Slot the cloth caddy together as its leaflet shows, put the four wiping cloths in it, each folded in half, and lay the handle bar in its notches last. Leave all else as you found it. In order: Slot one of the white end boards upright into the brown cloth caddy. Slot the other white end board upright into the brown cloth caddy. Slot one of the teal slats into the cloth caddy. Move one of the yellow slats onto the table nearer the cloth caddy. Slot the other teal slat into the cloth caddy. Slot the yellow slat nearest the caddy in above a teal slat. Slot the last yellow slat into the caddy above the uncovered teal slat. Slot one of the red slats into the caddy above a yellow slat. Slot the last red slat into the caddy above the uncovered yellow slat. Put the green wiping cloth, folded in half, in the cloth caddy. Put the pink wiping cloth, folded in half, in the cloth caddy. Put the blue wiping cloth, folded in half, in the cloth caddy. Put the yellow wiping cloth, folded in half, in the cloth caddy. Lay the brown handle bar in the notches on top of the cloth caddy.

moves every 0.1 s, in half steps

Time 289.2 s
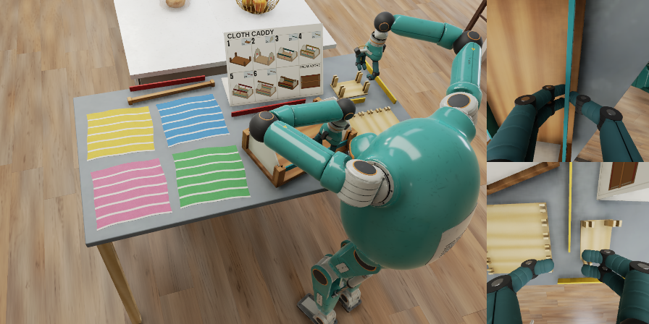C550 R637766590497600499468500595036t500473630i512526631m488526631e710711567 L588792505486599504553511416000t500508645i512491646m488492646e528726472

L499516498
L499516498
L499516498
L499514498
L499514498
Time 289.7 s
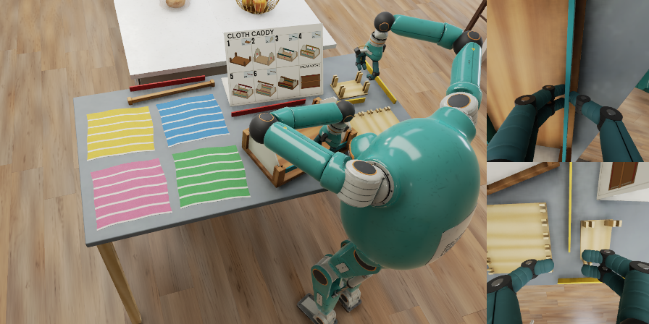C550 R637766590497600499468500595036t500473630i512526631m488526631e710711567 L588795505486599504553511416000t500508645i512491646m488492646e529728472

L499514498
hold
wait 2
L499508498
L499510498
L499512498
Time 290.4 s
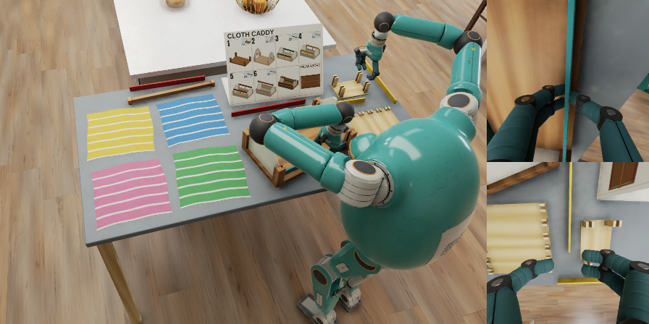C550 R637766590497600499468500595036t500473630i512526631m488526631e710711567 L588796505486599504553511416000t500508645i512491646m488492646e529729472

L499512498
L497512499
L497514499
L499514498
L499514498
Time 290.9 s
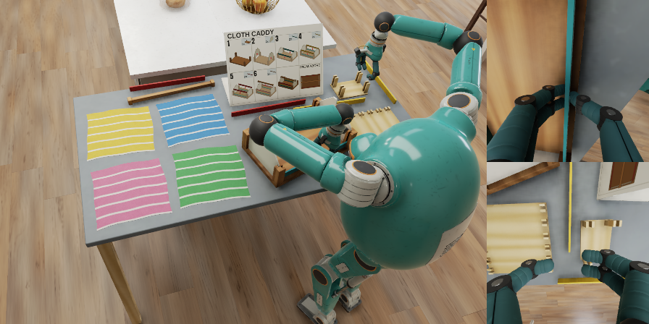C550 R637766590497600499468500595036t500473630i512526631m488526631e710711567 L588797505486599504553511416000t500508645i512491646m488492646e529730472

L497514499
L497514499
L497514499
L497516499
L499494498
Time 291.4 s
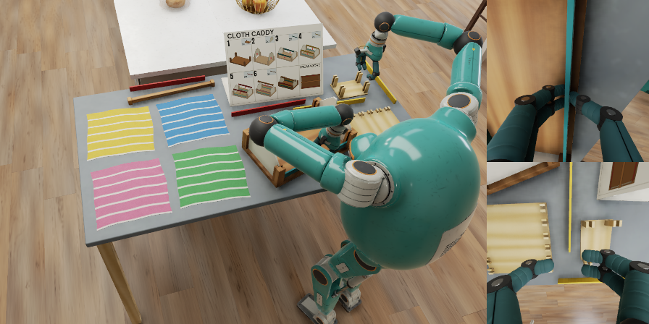C550 R637766590497600499468500595036t500473630i512526631m488526631e710711567 L588798505486599504553511416000t500508645i512491646m488492646e529730472

Lt500479488i500517492m500517492
hold
hold
hold
hold
L499498498
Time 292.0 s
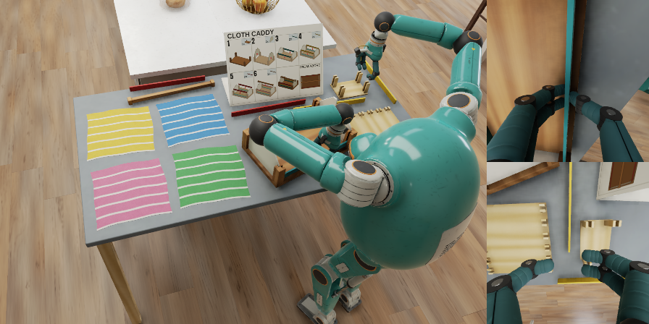C550 R637765590497600499468500595036t500473630i512526631m488526631e710710567 L588797505486599504553511416000t500508645i512491646m488491646e529730472

L499500498
L497506499
L497510499
L499512498
L499514498499500503500
hold
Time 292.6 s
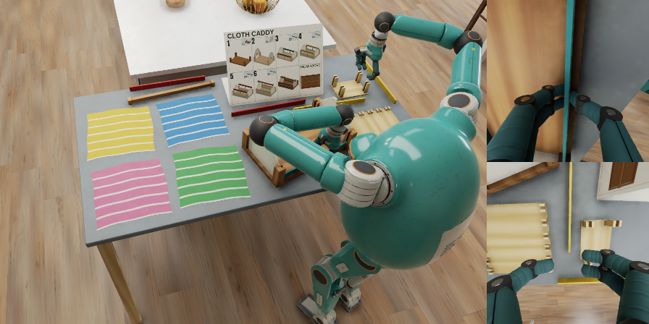C550 R637765590497600499468500595036t500473630i512526631m488526631e710710567 L588798505486599504553511416000t500508644i512491646m488491646e529730472

L497512499
L497510499
hold
hold
hold
R500484500503500501500 L498500501t500490495i500510496m500510496
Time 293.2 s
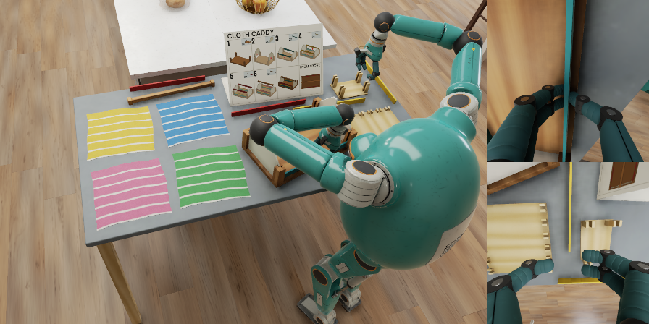C550 R637765590497600499468500595036t500473630i512526631m488526631e710711567 L588798505485599504553511416000t500508644i512491646m488491646e529730472

L497498499t500500499i500501500m500501500
Lt500501500i500499500m500499500
Lt500502500i500497500m500497500
Lt500503500i500496500m500496500
Lt500508500i500492500m500492500
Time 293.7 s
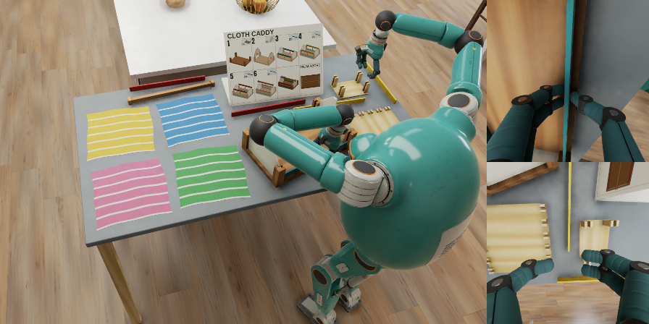C550 R637764590497600500468499595036t500473630i512526631m488526631e711710567 L588798505485599504553511416007t500512645i512487646m488487647e529730472

R500500500 Lt500510501i500491500m500491500
hold
hold
Lt500502500
hold
Lt500501500
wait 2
L502502499
hold
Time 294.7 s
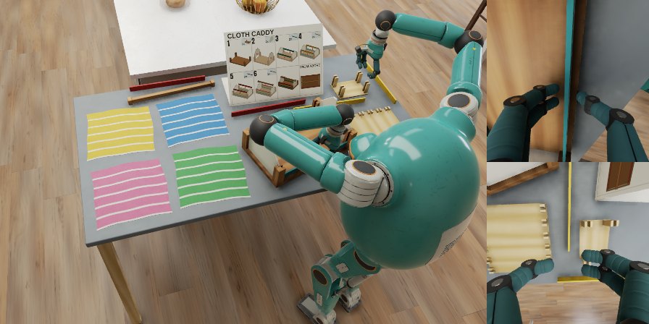C550 R637763590497600500468499595036t500473630i512526631m488526631e711710567 L588798505485599504553511416025t500522645i512479646m488479647e529730472

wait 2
Rt500499502i500501502m500502502
Rt500489510i500511510m500512510
Rt500474516i500529516m500529516
Rt500462514i500536514m500536514
Rt500466506i500531506m500531506
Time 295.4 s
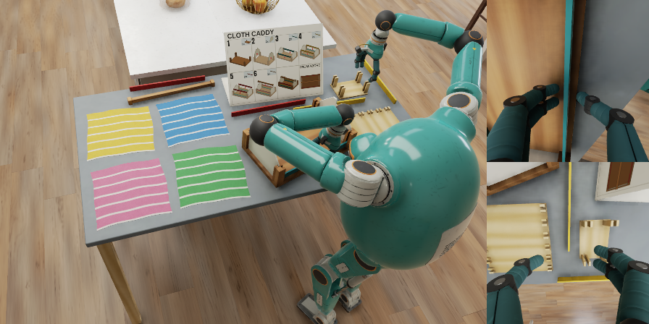C550 R637764590497600500468499595089t500447646i512553647m488553647e711710567 L588798505485599504553511416025t500522645i512479646m488479647e529730472

Rt500479500
Rt500490498i500510498m500510498
Ri500505499
hold
R500496500501500502500t500511500i500491500m500492500
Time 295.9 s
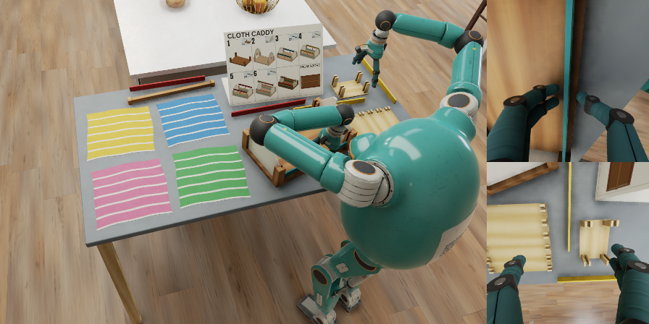C550 R637764590497600500468499595126t500425645i512573646m488573646e711710567 L588798505485599504553511416025t500522645i512479646m488479647e529730472

R499490498t500513500i500487500m500487500 L500498500
R495490498503500501500t500512500i500489500m500488500 L500490500
R488498497t500508500i500489500m500489500 L500480500
R481508497t500506500i500489500m500488500 L499470498
R477512497501502502500t500505500i500489500m500488500 L500462500
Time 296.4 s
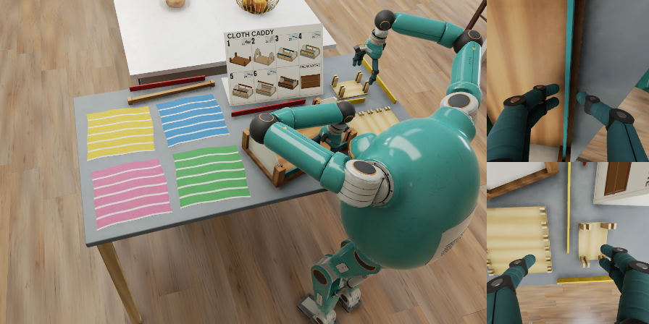C550 R635763589496600501468497595095t500442646i512555647m488555647e709710567 L588794505485599504553511416025t500522645i512479646m488479647e529728472

R474514496t500505500i500489500m500489500 L502456499
R472514495502502499500t500507500i500489500m500488500 L502454499499500498500
R472514495502502499500t500508500i500488500m500488500 L500450500498498496500
R470512496503502501500t500509500i500488500m500488500 L499444498498496494500
R472514495t500509500i500488500m500488500 L501434497499494492500
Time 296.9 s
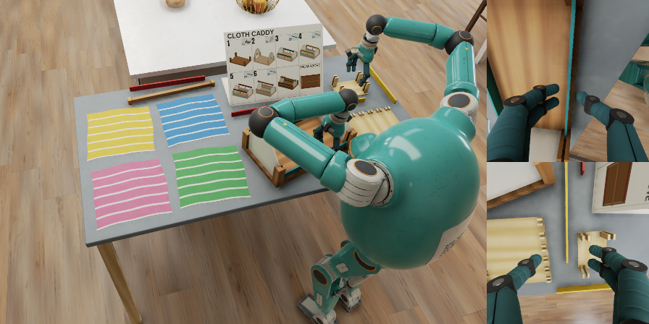C550 R628766588495600503470496595071t500451646i512540647m488538647e703712569 L588782504487599503554510416025t500522645i512479646m488479647e528720471

R472514497t500509500i500488500m500488500 L502426495498492490500
R472514497500502500500t500509500i500488500m500488500 L502424495498492490500
R472512495503502501500t500511500i500493500m500494500 L502426495497492488500
R472512495503502501500t500512500i500494500m500494500 L495432489497490488500
R472512495503502501500t500513500i500496500 L481444482499488492500
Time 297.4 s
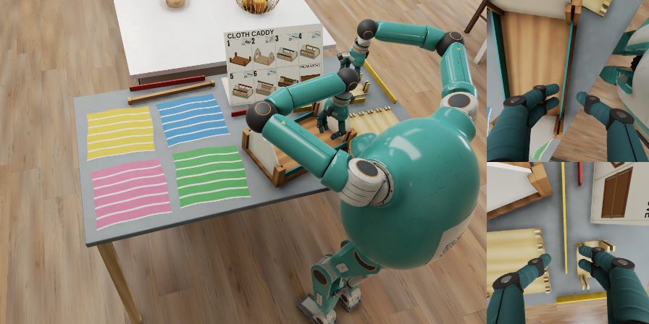C550 R619770587495600505472494596039t500467646i512524647m488523647e697715571 L588760502498600501561502421025t500522645i512479646m488479647e525710466

R470514496t500502499 L465462474498486496500
R470514496502502499500t500506498i500494499m500495499 L450478465499484498500
R472514497t500503499i500499499m500499499 L439488459499482498500
R474512496501502502500t500508499i500496499m500496499 L435492456499482498500
R479512496t500511497i500493498m500493498 L433494457498482501500
